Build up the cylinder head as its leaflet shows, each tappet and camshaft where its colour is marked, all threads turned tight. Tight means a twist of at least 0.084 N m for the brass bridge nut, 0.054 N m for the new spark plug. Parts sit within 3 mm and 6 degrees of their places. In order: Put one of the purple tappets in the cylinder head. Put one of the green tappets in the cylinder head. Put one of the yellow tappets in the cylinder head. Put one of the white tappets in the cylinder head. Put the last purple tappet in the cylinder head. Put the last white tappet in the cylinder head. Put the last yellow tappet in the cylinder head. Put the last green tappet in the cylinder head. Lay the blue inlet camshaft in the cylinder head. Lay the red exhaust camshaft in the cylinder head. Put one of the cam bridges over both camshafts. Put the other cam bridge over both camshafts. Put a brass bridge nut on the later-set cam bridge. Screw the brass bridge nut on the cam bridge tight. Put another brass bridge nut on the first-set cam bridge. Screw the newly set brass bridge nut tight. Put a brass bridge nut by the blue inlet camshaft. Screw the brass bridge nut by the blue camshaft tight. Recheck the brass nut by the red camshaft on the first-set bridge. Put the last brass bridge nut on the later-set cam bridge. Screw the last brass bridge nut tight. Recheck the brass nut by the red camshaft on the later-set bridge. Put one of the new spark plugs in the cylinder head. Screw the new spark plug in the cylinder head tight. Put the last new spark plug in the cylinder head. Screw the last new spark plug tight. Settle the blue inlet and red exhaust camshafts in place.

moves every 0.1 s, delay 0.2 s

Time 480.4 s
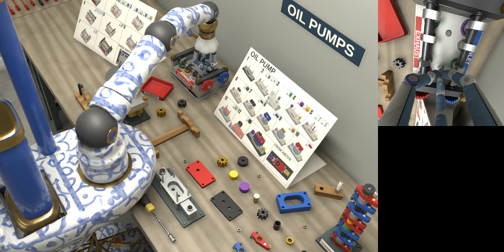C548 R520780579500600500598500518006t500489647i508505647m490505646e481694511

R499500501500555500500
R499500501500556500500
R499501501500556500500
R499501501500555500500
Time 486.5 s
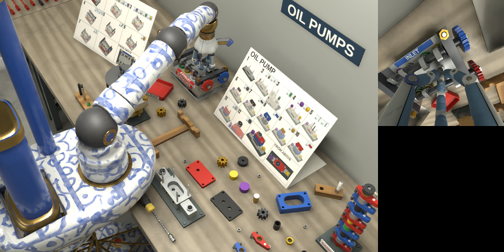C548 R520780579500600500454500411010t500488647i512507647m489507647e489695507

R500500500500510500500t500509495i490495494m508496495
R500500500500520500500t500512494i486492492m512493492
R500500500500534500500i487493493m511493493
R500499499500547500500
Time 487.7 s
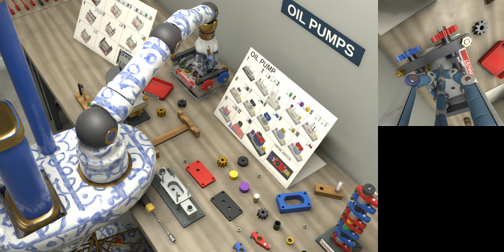C548 R520780579501600500412500547006t500489647i510505646m491506646e485694509

R500499500500555500500
R500499500500555500500
R499499500500555500500
R499499500500555500500
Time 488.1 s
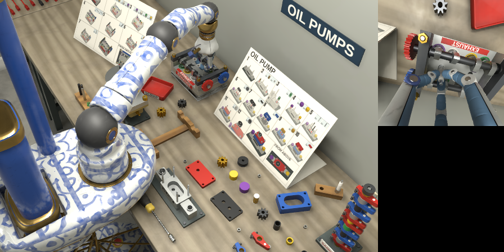C548 R520780579500600500477500597006t500489647i510505646m491506646e482694511

R500499500500554500500
R500499500500555500500
R499499500500555500500i484491490m514490490
R499499500500555500500
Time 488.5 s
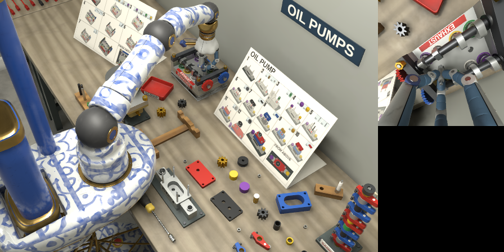C548 R520780579500600500557500582006t500489647i510505646m491506646e480694512

R500499500500555499500
R500499500500555499500
R500499500500555500500
R500499500500555500500
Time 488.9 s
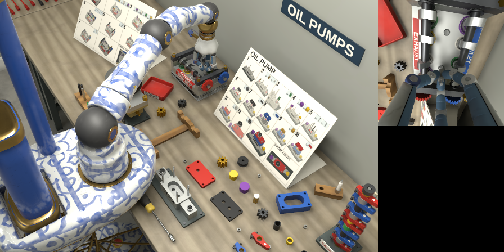C548 R520780579500600500599500512006t500490647i510506646m490506646e477694513

R500499500500555500500
R500499500500554500500
R500499500500554500500
R500499500499555500500
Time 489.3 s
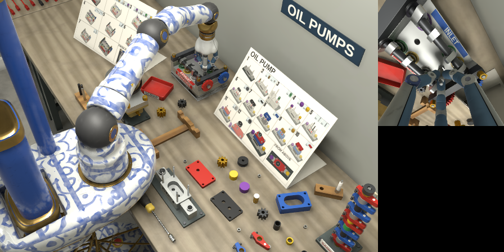C548 R520780579500600501574500433006t500490647i510506646m490506646e475694515

R500499500499556500500
R500499500500555499500
R500499500500545499500
R500499500500531500500
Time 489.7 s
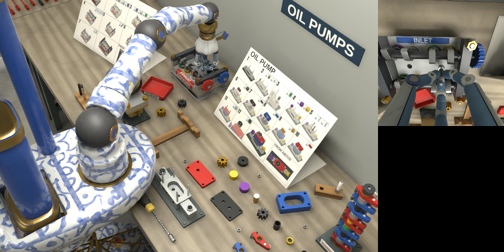C548 R520780579500600500499500400006t500490647i510506646m490506646e473696516

R500499500500517500500
hold
R500499500500501500500
Ri485489490m514489490
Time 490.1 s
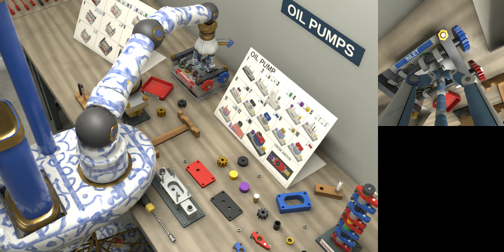C548 R520780579501600501451501413006t500490647i510506646m491506646e471696517

Rt500512493i486490491m513490491
Rt500506497i494496496m506495496
R500499500500498500500t500499500i500501500m500501500
R500499500500492500500i501501500m499501500
R500499499500484500500t500498500i501501500m498501500
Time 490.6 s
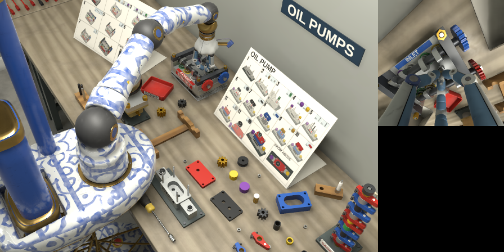C548 R520780579501600501450501413007t500489647i511506647m490506646e471696517

R500499499500470500500t500498500i501500500
R500500499500455500500t500496500i503501500m497502500
R500500500500448500500t500495500m496502500
R500500500500446500500t500497499m497501500
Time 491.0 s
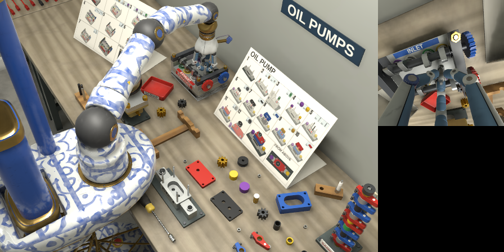C548 R520780579501600501484501401011t500487647i512507647m488507646e472695516

R500499500500445500500
R500499500500445500500e503499498
R500500499500446501500
R500500499500445501500
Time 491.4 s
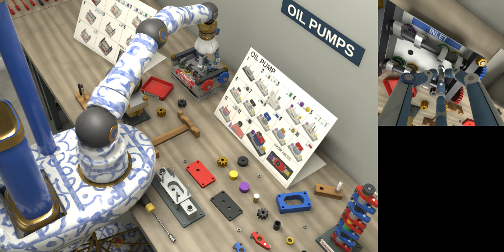C548 R520780579501600500563500422018t500483646i515508647m485509646e474694515

R500499500500445500500
R500500500500445500500
R500500500500446500500
R500500500500446500500
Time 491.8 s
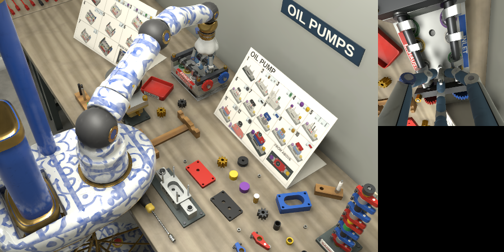C548 R520780579500600500600500495018t500483646i515509647m485509646e476694514

R500499500500446501500
R500499500500445501500
R500500499500445500500
R499500499500445500500
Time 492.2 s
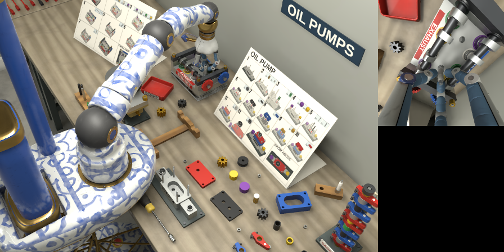C548 R520780579500600500570500571018t500483646i515509647m485509646e479694513

R500499500500445500500
R501500500500446500500
R500500500500446501500
R500500500500445501500
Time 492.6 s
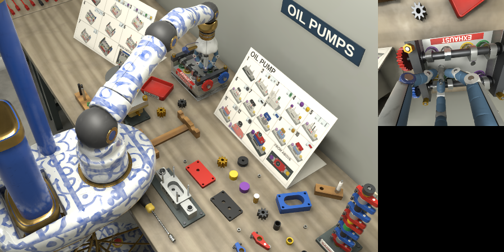C548 R520780579501600500493500600018t500483646i515509647m485509646e482693511

R500500500500445500500
R500500499500445500500
R499500500500446500500
R499500500500446500500
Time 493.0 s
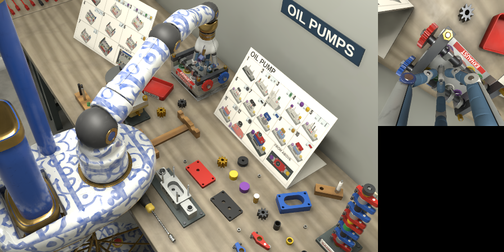C548 R520780579500600500421500561018t500483646i515509647m485509646e484694510

R500499500500445500500
R500499500500445500500
R500500500500446500500
R500500500500446501500
